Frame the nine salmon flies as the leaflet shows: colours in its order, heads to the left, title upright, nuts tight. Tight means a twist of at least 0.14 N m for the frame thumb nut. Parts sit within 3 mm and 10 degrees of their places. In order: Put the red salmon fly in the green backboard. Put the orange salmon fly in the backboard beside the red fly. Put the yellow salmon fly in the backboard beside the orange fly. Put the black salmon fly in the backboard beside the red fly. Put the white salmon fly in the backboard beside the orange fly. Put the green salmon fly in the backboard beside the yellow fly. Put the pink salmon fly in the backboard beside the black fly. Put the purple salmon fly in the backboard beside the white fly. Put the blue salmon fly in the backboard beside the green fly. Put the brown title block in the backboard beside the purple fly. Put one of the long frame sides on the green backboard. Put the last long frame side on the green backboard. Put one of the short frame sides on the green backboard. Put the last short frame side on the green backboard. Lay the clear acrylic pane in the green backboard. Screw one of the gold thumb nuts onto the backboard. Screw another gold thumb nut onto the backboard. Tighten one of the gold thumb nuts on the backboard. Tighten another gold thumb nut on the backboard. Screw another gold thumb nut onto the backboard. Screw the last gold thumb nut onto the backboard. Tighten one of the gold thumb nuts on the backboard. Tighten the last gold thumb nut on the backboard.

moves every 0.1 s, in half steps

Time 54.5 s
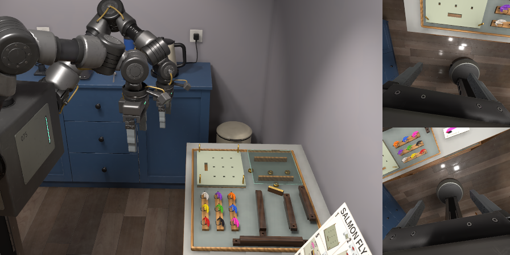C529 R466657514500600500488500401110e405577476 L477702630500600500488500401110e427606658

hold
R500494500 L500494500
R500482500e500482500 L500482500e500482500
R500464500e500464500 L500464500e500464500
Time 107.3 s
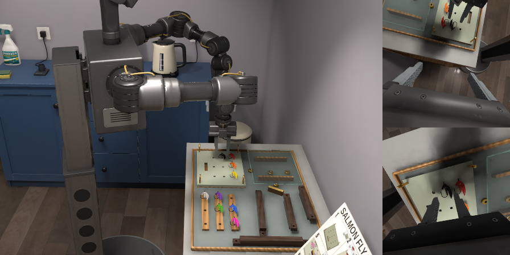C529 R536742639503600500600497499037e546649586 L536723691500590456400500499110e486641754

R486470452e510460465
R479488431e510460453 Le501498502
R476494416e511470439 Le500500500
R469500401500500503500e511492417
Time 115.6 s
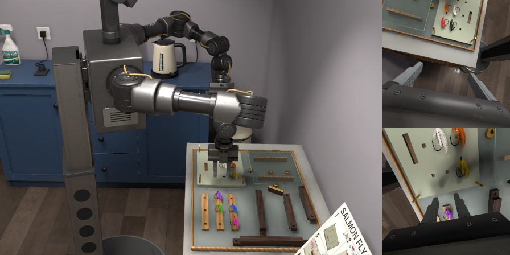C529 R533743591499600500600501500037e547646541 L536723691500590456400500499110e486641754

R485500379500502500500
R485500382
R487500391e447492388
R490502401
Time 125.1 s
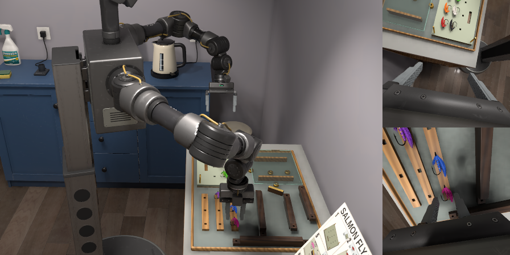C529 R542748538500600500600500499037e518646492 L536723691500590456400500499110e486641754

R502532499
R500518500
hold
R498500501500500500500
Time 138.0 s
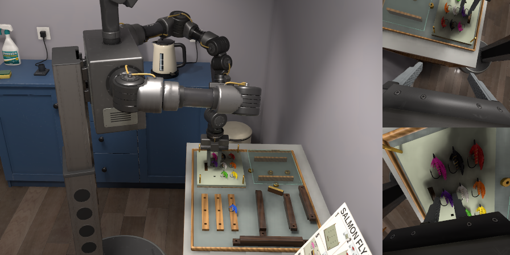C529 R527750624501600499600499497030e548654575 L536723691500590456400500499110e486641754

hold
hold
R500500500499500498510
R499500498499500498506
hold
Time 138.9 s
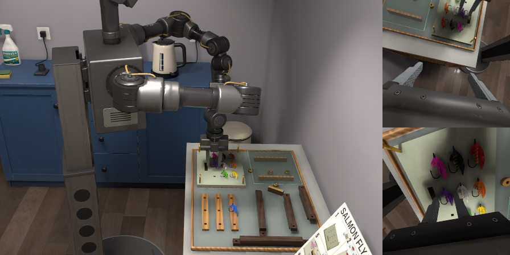C529 R527750624502600499600498497036e548654575 L536723691500590456400500499110e486641754

R500484500
R502472496
R502464490
R505468478501500502500
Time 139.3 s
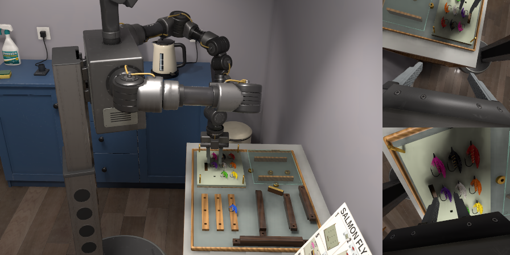C529 R527746623502600499600498497036e548650574 L536723691500590456400500499110e486641754

R508480460
R513494437
R517500421
R520500405e499492402
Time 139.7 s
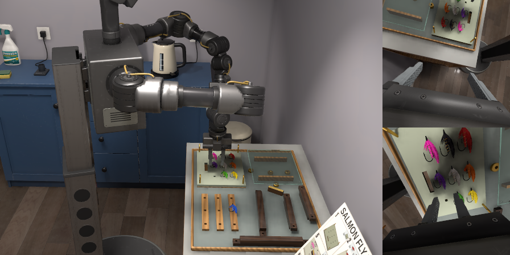C529 R529743613501600499600499497036e549648562 L536723691500590456400500499110e486641754

R521500391e493486383
R521500385501498502500e483488374
R523500384
R524500383
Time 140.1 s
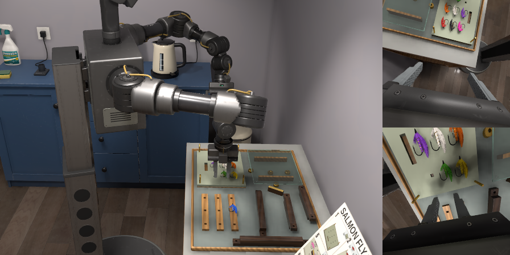C529 R533743594501600500600499498036e546646539 L536723691500590456400500499110e486641754

R523500381
R523500387
R520500397
R519504411e453492416
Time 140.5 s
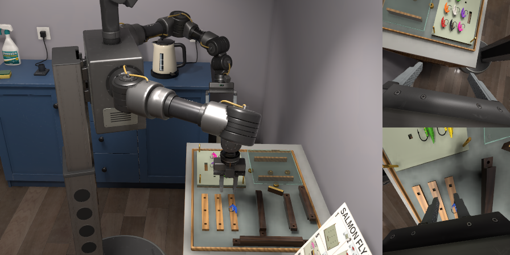C529 R538743569500600500600500498036e537646515 L536723691500590456400500499110e486641754

R515506427e460496437
R510508447500498500500e471496459
R507510465e480504473
R505506481e488504486
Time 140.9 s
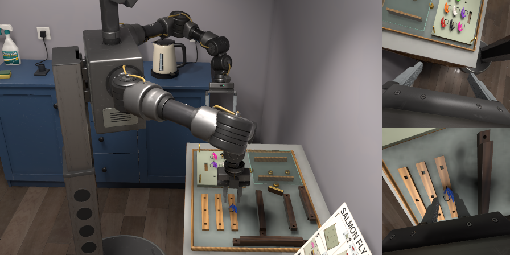C529 R540745558500600500600500499036e530645505 L536723691500590456400500499110e486641754

R501504492e495504494
hold
hold
hold
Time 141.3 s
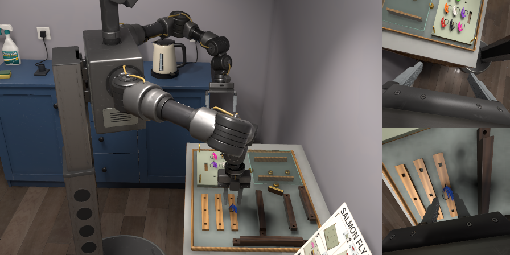C529 R541745556500600500600500499036e529646504 L536723691500590456400500499110e486641754

hold
R504516502
R508530501501498502500
R507538499
R502532499
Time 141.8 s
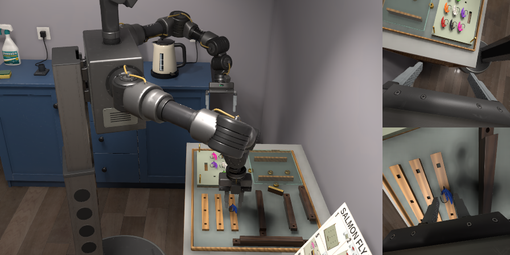C529 R542750556500600501600500500036e530648505 L536723691500590456400500499110e486641754

R499518498
R499506498499500498500
hold
R498500501500500500496
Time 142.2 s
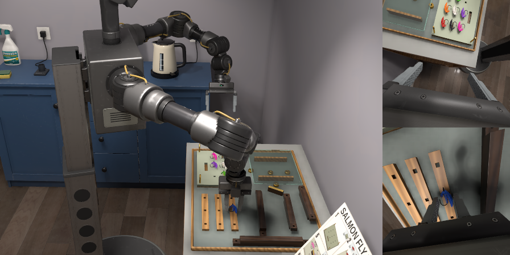C529 R542752556500600500600500500036e530650506 L536723691500590456400500499110e486641754

hold
hold
R500500500500500500496
R500500500500500500496
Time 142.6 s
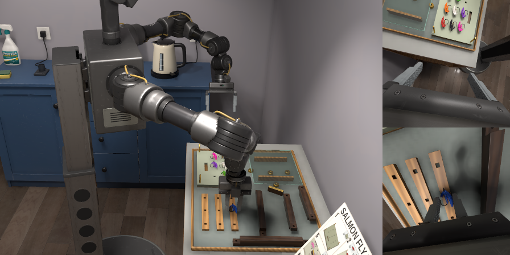C529 R542752556500600500600500500030e530650506 L536723691500590456400500499110e486641754

R500500500500500500496
hold
R500498500500500500496
hold
R500488500
R498476501
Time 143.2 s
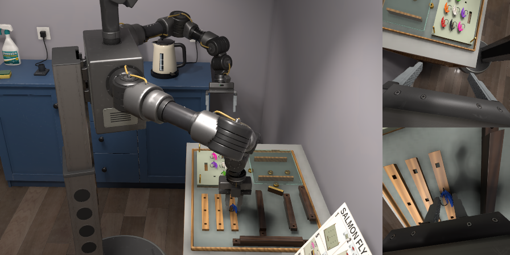C529 R542752556500600500600500500030e530650506 L536723691500590456400500499110e486641754

R498460507
R496454514
R492464528
R488480544e527486538
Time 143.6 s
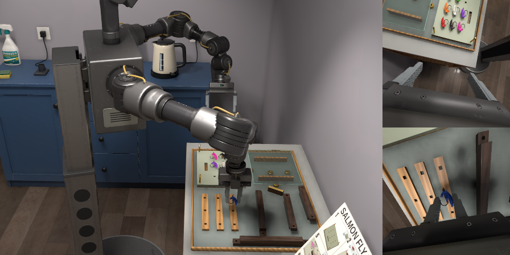C529 R541745558500600501600500500030e531646506 L536723691500590456400500499110e486641754

R483492561
R479496578
R473498593
R471500603
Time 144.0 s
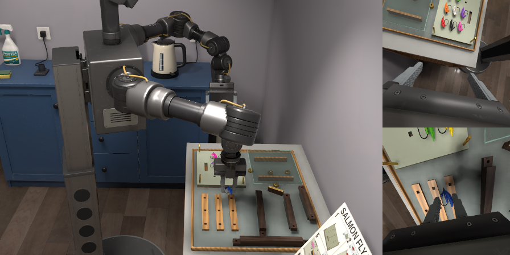C529 R538743570500600500600500500030e539645519 L536723691500590456400500499110e486641754

R468500608
R468500608e541502620
R470502601e531504615
R474502590e522504601
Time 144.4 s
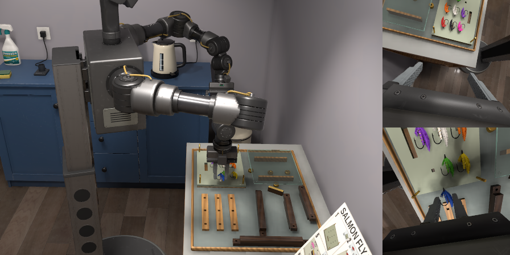C529 R531743593500600500600500500030e547646542 L536723691500590456400500499110e486641754

R478510573
R484516558
R489518540
R492516525
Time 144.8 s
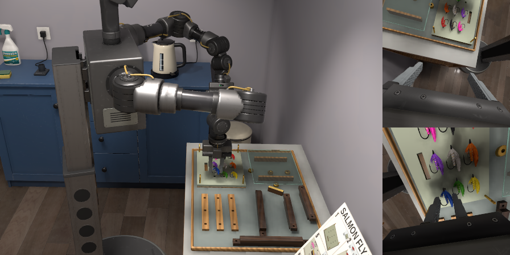C529 R528746606500600500600500500030e549650555 L536723691500590456400500499110e486641754

R496510511
hold
hold
hold
hold
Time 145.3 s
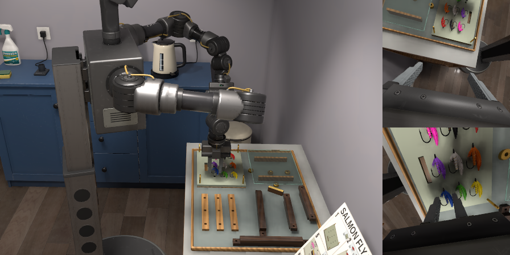C529 R527747607500600500600500500030e549651557 L536723691500590456400500499110e486641754

R499506498498502501500
R499512498497502503500
R499516498
R500514500
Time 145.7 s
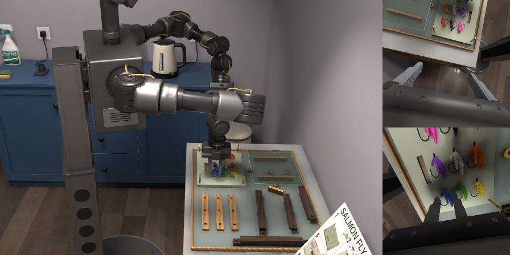C529 R527749607499600499600501499030e549652558 L536723691500590456400500499110e486641754

hold
R500504500
hold
hold
R500500500500500500510
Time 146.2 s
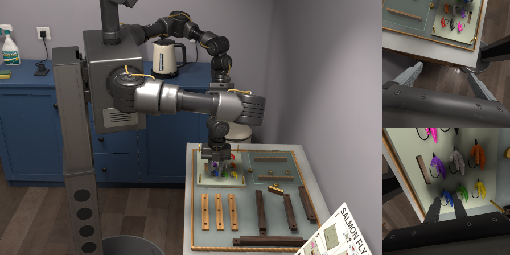C529 R527750607499600499600501499030e549653558 L536723691500590456400500499110e486641754

R500500500500500500507
hold
hold
R500496500
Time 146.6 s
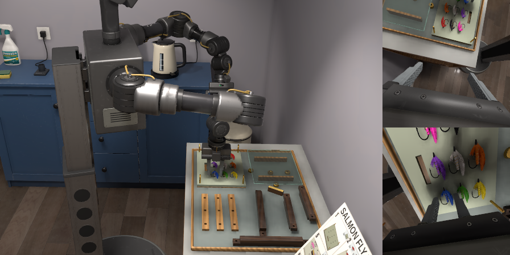C529 R527750607499600499600501499036e549653558 L536723691500590456400500499110e486641754

R500488500
R502480499500498500500
R506472498500494500500
R512476495500482500529
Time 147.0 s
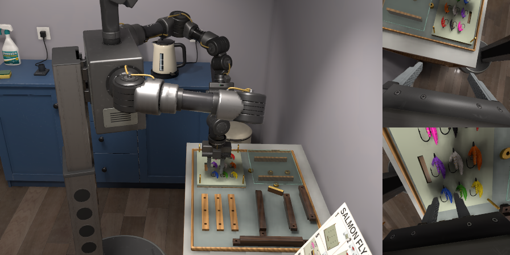C529 R527747607499600499600501500037e549651557 L536723691500590456400500499110e486641754

R522486492500470500500
R534496487500456500500
R546500483500444500500e499482477
R553500479500430500500
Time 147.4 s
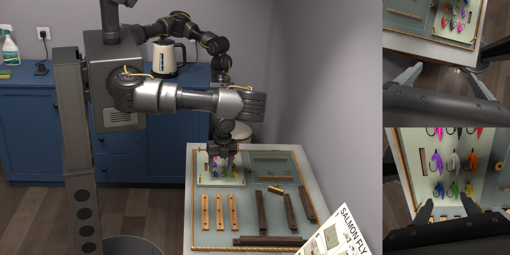C529 R532745605499600499598501522066e549648554 L536723691500590456400500499110e486641754

R559500477500420500500
R563500476501416502500
R564500477503414500500
R566498476502414499500e499478483
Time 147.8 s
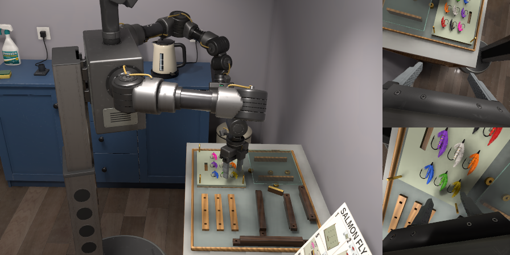C529 R544745601498600499573502569066e548645548 L536723691500590456400500499110e486641754

R566500476502412499500e498478491
R564498477500412500500e499480496
R563500476500412500500e499484498
R566498476502412499500e499482496
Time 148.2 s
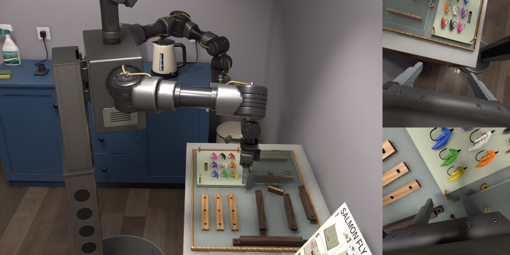C529 R558745596499600499515501599066e548641547 L536723691500590456400500499110e486641754

R566500476502414499500
R565500474502414499500e499500496
R563500476500412500500e502500499
R562500477500416500500e501506502
